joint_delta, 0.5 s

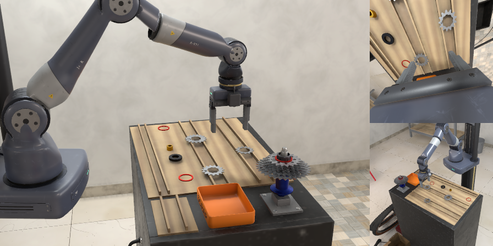R joints -18 48 63 0 69 94, 585 175 133, 0 0 -100, 97 25 -1, 87. Torso joints 583. Base. Camera 508 -1065 624, -4 93 -36, 100 4 -1

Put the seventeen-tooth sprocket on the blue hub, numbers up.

R371503547503450628500 B500500500
